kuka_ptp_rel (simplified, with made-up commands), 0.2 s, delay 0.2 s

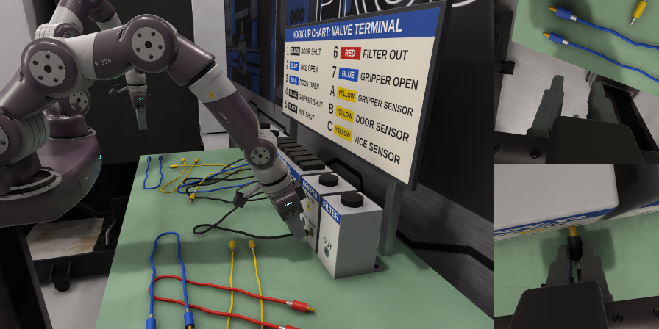R joints 9 46 19 78 13 14 -19, 607 -259 49, 39 -1 -92, -3 -100 -1, 14. L joints 52 8 17 122 -1 33 -41, 246 426 163, 0 1 -100, 18 -98 -1, 30. Torso joints 734. Base. Camera 345 -841 448, 23 91 -35, 97 -25 -1

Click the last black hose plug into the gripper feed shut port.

R: GRIP(0.3)
